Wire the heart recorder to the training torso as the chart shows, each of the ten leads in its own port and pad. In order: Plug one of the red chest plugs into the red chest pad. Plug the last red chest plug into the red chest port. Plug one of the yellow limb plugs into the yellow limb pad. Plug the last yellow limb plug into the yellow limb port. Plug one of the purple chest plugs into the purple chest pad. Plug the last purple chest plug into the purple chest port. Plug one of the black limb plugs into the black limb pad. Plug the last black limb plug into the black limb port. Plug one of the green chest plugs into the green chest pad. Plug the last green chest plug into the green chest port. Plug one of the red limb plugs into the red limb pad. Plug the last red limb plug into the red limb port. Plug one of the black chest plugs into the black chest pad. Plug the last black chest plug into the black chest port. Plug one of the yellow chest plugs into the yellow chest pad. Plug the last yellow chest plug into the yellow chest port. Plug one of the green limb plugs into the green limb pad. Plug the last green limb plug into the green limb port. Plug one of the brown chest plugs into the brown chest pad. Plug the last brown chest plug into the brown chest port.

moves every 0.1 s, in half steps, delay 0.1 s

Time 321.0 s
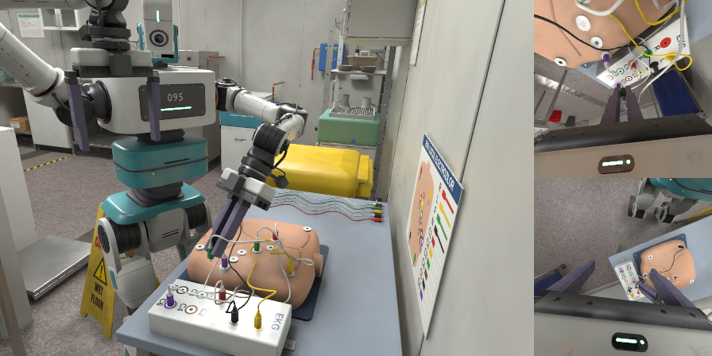C519 R429544415500600500573500569128e354480420 L475598404458582460569500428013e518545504

L525498520
L523496524
L516496517
L502498505
L483500489e491490486
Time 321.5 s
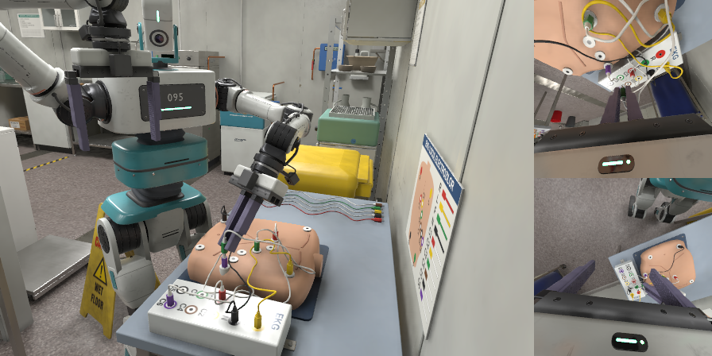C519 R429544415500600500573500569128e354480420 L480597409458582460570500428013e522545509

L468498479
L467488478
L473484483
L485488490
hold
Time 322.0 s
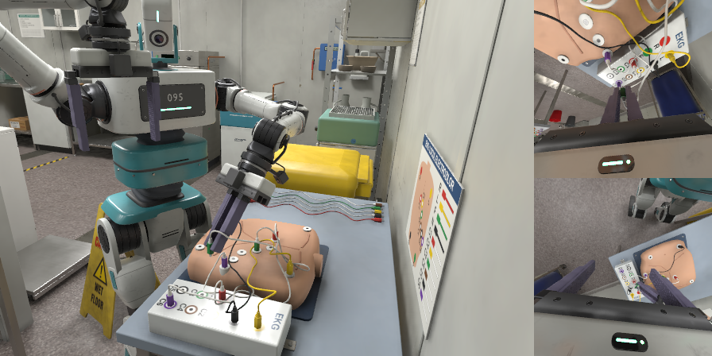C519 R429544415500600500573500569128e354480420 L473595404459582460569500428013e519543504

hold
hold
L490512493
L480524487
L475528484
L476528485
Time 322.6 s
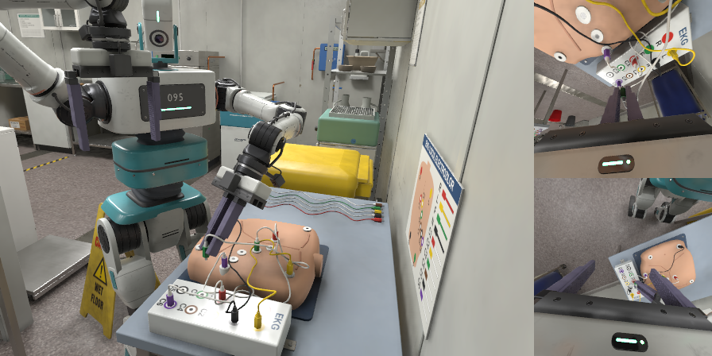C519 R429544415500600500573500569128e354480420 L472597403458582460569501428013e516544502

L475542487
L478556490
L487560495
L498556499
L509538505e500514504
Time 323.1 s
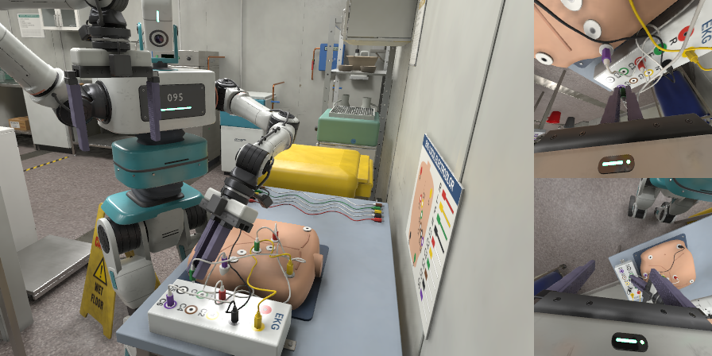C519 R429544415500600500573500569128e354480420 L465610399458582460569500428013e511551499

L520520506
L527506505
L527502505
L528500508
L527500512
